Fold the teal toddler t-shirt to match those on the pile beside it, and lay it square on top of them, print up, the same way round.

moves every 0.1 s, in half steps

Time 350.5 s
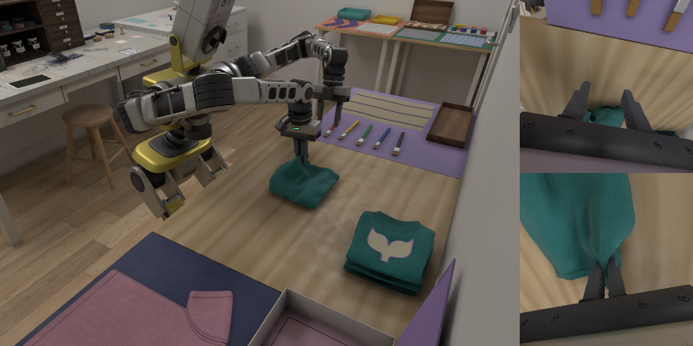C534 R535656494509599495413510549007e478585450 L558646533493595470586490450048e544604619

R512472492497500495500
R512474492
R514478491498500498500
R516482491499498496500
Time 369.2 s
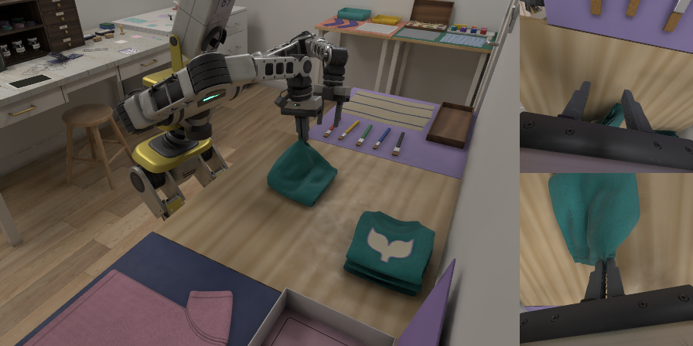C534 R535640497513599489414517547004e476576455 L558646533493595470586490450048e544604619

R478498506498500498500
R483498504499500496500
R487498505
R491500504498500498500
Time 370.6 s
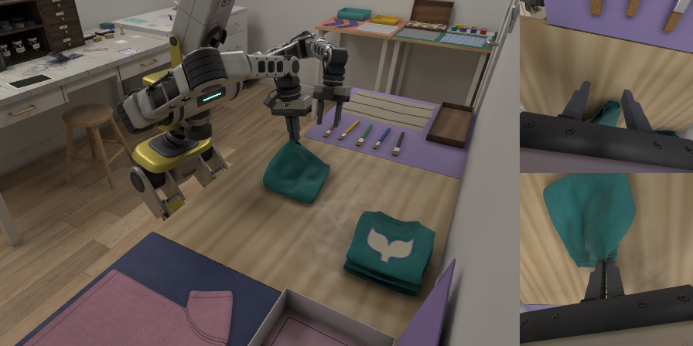C534 R529642500517598488414521547004e473574454 L558646533493595470586490450048e544604619

R486528516
R486530516
R486530516
R487532514
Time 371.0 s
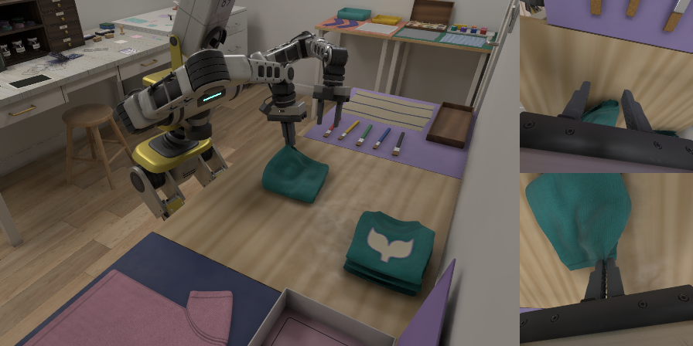C534 R526649504517598488414521547004e475575455 L558646533493595470586490450048e544604619

R489534514502500498500
R491536512
R494536511
R492538510
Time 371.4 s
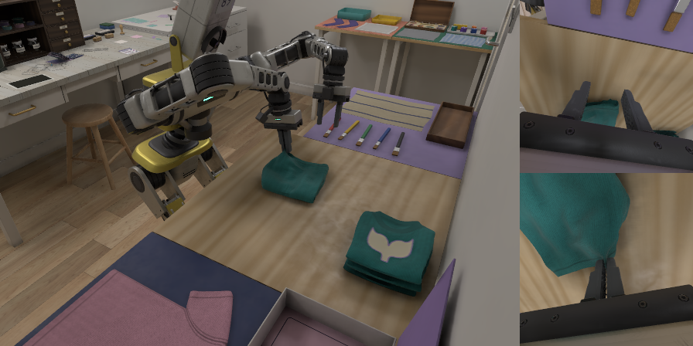C534 R524657507518598489414521547004e477577456 L558646533493595470586490450048e544604619

R492538509
R494532507502500498500
R497526505
R499520506
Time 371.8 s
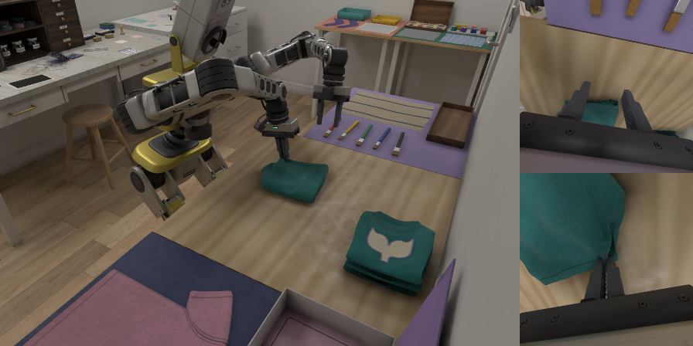C534 R523663508518598490415521548004e479580458 L558646533493595470586490450048e544604619

R500512502
R500506500
hold
hold
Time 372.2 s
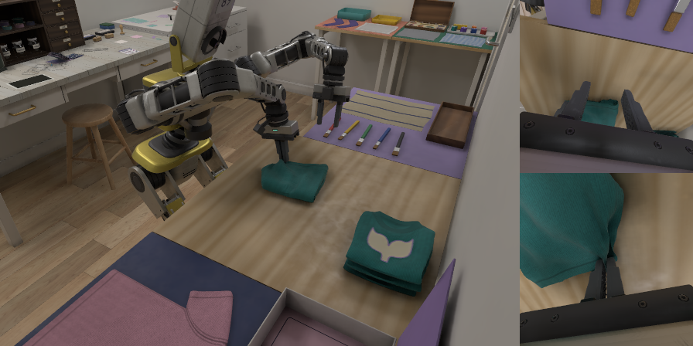C534 R523666509518598490415521548004e480581458 L558646533493595470586490450048e544604619

hold
R500500500500500500540
R500498500500500500540
R500498500500500500524
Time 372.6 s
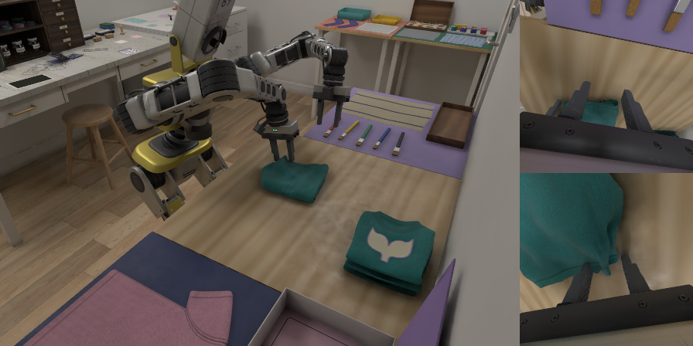C534 R523666509518598490415521547045e480581458 L558646533493595470586490450048e544604619

R498500500
R498500502
R495498503
R491492502
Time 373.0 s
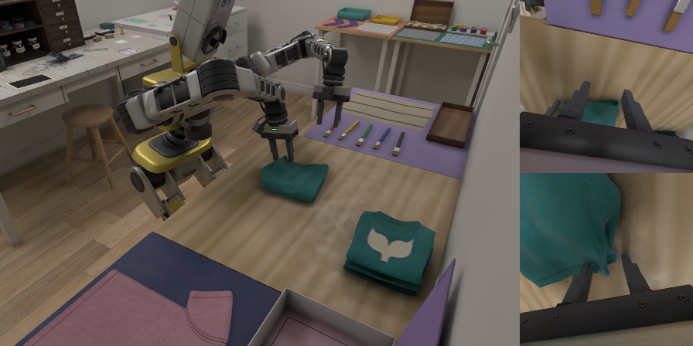C534 R522665509518598490415521548045e480580458 L558646533493595470586490450048e544604619

R490486500
R486478499
R482472496
R481466492e480474490
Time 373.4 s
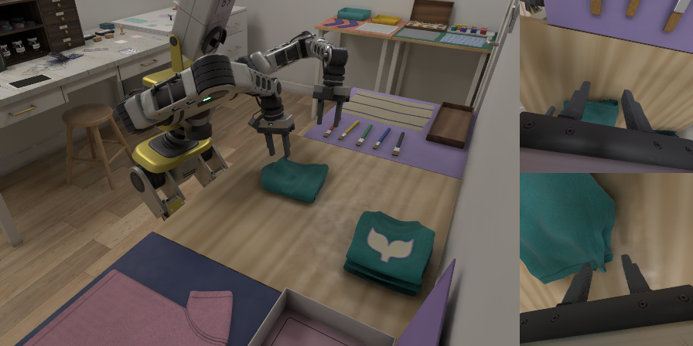C534 R518660508519598489415521547045e477577457 L558646533493595470586490450048e544604619

R484466490
R488474491 L500502500
R493482492
R497490497
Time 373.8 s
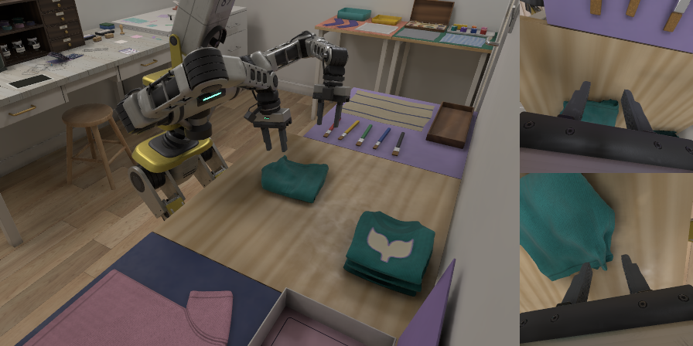C534 R516654507519598490415521548045e474573454 L558646533493595470586490450048e544604619

hold
hold
hold
R503500503500500500497
R507502506
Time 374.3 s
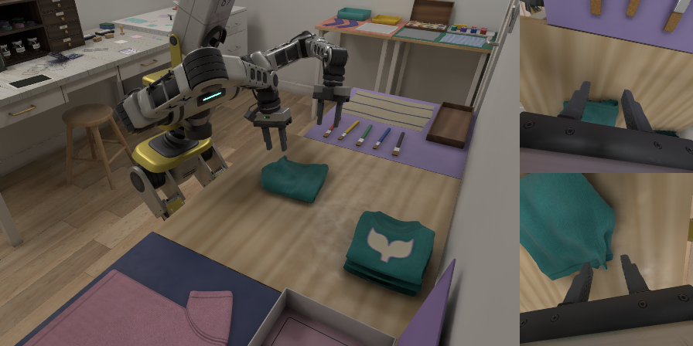C534 R516654507518598490415521548042e474573454 L558646533493595470586490450048e544604619

R512504509502500502497
R516508512503500505497
R516512514503500505497
R514516513502500502497
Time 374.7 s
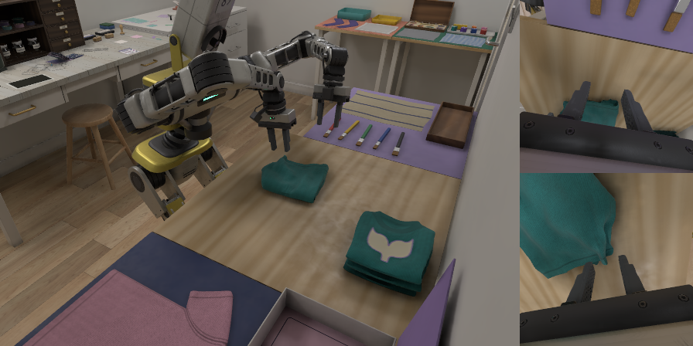C534 R519656509516598491414518548037e477576456 L558646533493595470586490450048e544604619

R512520511502502502497
R510526508501500504497
R509530504501500504497
R505530503503500503497
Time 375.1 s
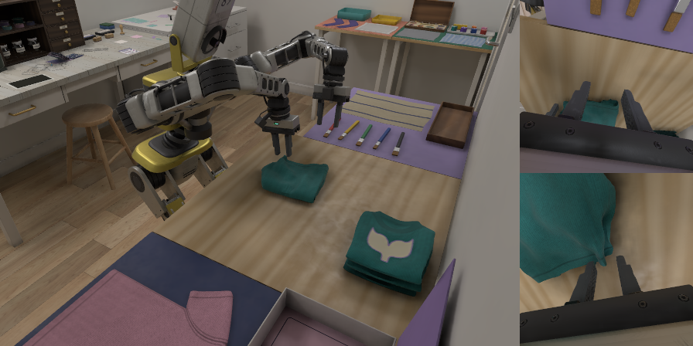C534 R522662511513599492414515548031e480580458 L558646533493595470586490450048e544604619

R503522503502500500497
R502516500500500500500
hold
R500502500
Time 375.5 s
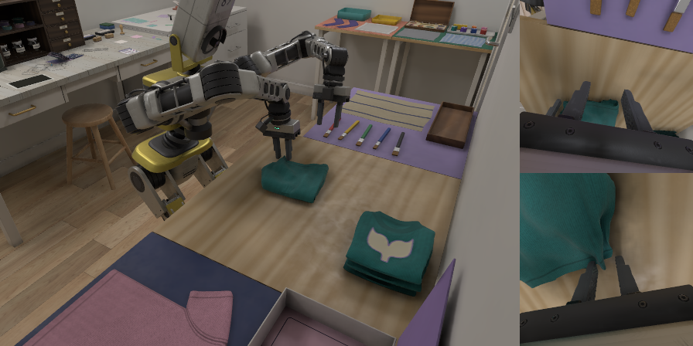C534 R522665511512599493414514549028e481582459 L558646533493595470586490450048e544604619

hold
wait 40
R500500500500500500497
hold
R500500500500500500497
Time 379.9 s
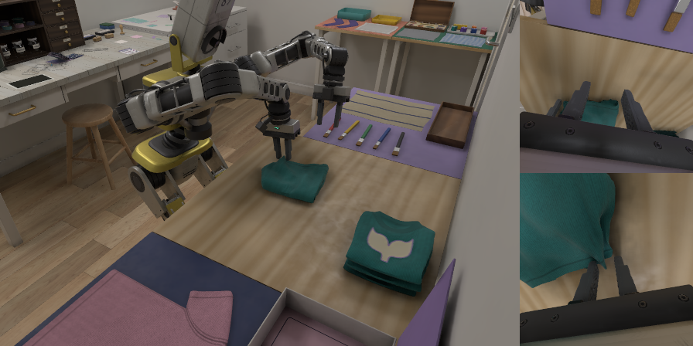C534 R522665511512599493414514549022e481582459 L558646533493595470586490450048e544604619

hold
R500500500500500500497
hold
R500500500500500500497
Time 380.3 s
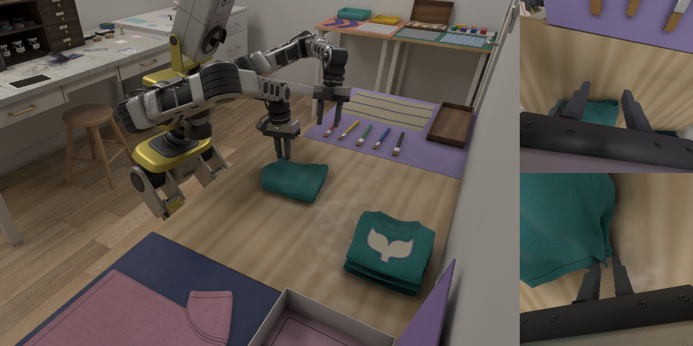C534 R522665511512599493414514549016e481582459 L558646533493595470586490450048e544604619

hold
R500500500500500500497
hold
R500500500500500500497
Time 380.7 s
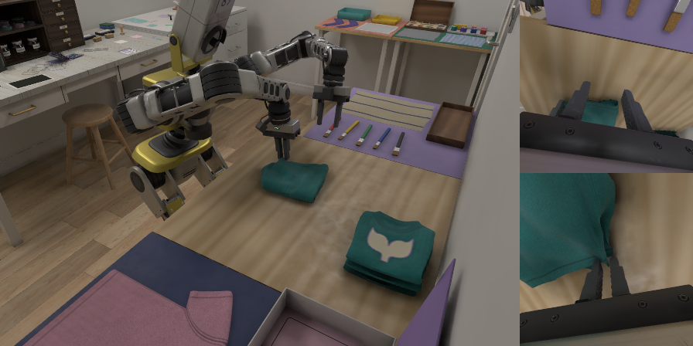C534 R522665511513599493414514549010e481582459 L558646533493595470586490450048e544604619

hold
R500500500500500500497
hold
R500500500500500500497
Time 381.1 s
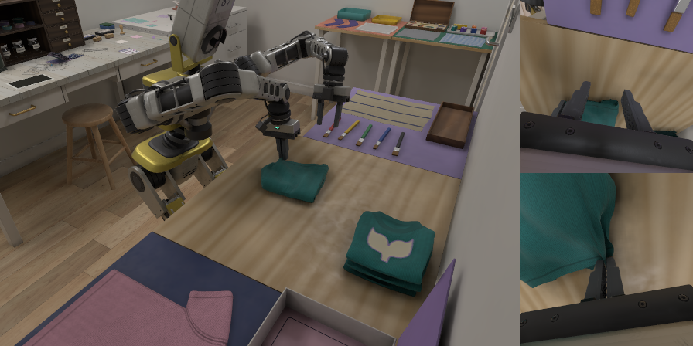C534 R522665511513599493414514549004e481582459 L558646533493595470586490450048e544604619

hold
hold
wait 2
R500500500500500500506
hold
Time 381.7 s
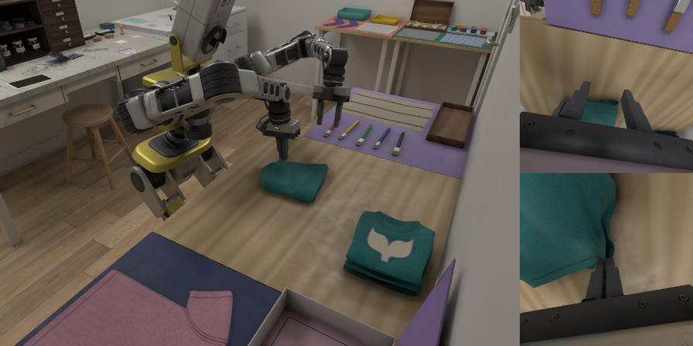C534 R522665511513599493414514549003e481582459 L558646533493595470586490450048e544604619

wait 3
R498494500
R498486500
R497476497
R497470493
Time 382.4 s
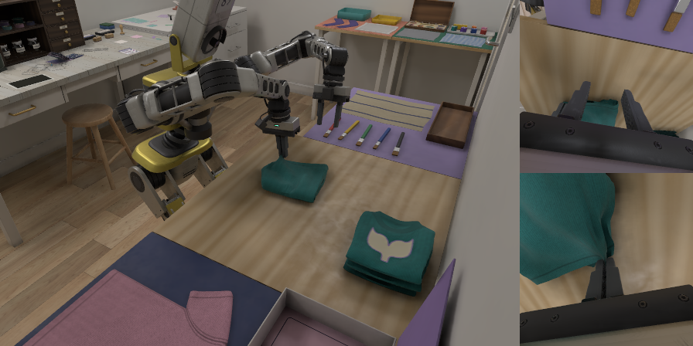C534 R522663511513599493414514549003e480581458 L558646533493595470586490450048e544604619

R497468493
R497468493
R498468489500500502500
R499470487
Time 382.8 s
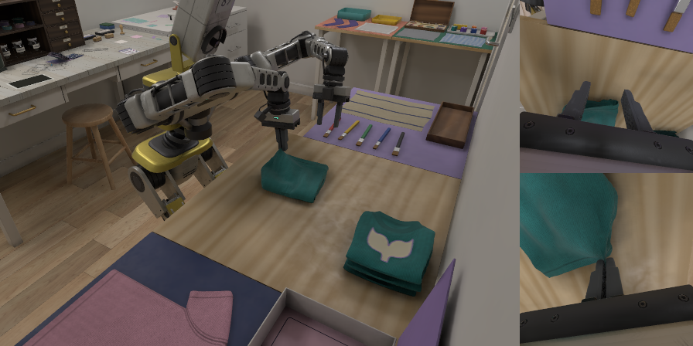C534 R521655509512599493414514548003e478578456 L558646533493595470586490450048e544604619

R498478489
R499486494
R501492496
R500498498
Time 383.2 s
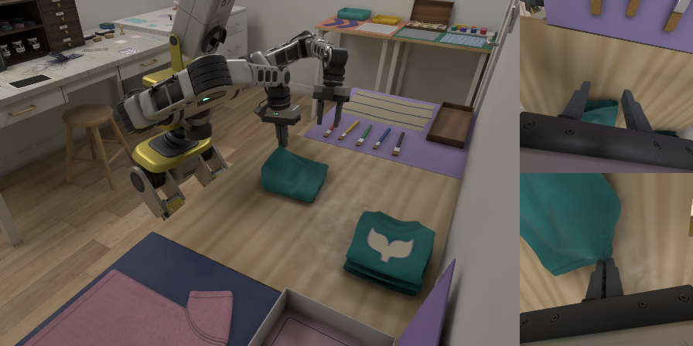C534 R521651508512599493414514548003e476577454 L558646533493595470586490450048e544604619

hold
hold
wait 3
R500496500 L500498498
R500490498 L501498494498500502500
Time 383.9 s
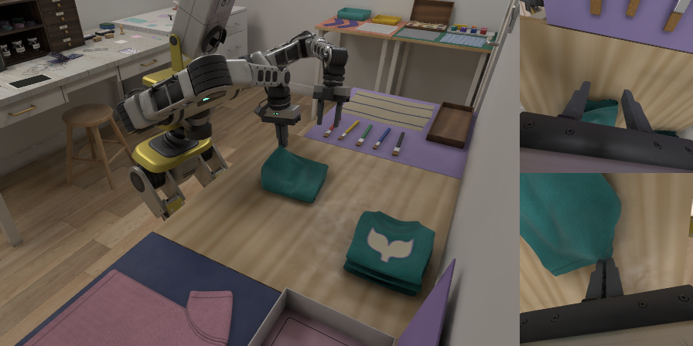C534 R521651508512599493414514548003e476577454 L558646533493595470586490450048e544603619

R499482494500500498500 L504498491493500503500
R500474490 L505498487491498504500
R499470485 L505496485490498506500
R499468484498500498500 L506494483489500506500
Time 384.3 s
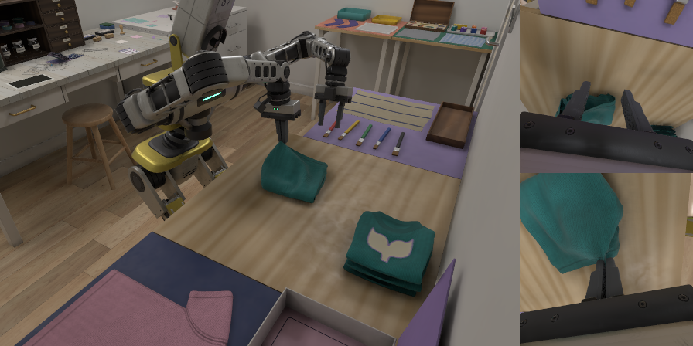C534 R521646505513599493414514548003e473575452 L559645530490593464587490451048e544604619

R500468482 L506494483489500506500
R498470479e480484490 L504496482489500506500
R499470475 L504498482489500506500
R499470475498500498500 L506496483489500506500
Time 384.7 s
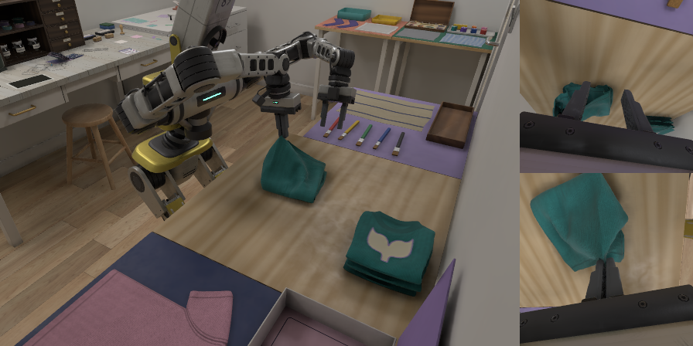C534 R521639501514599492414516548003e469572449 L560644526486589456587490452048e545604618

R501474476 L505496485490500506500
R501476476 L503496486492498507500
R500482482 L504496489493498505500
R499490487500500498500 L502498492
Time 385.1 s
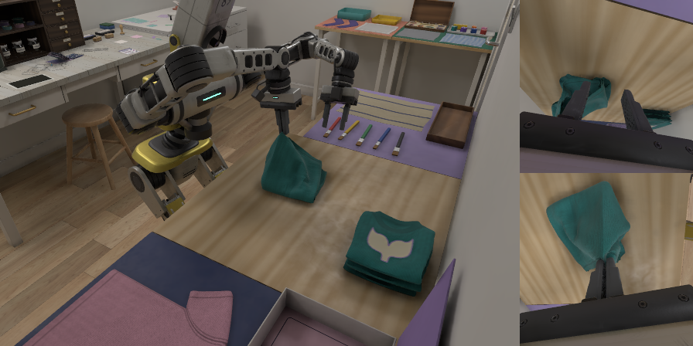C534 R521634496515599492414517548003e466570446 L561643523483585450588490453048e545604618

R499496494
hold
hold
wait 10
R503504503
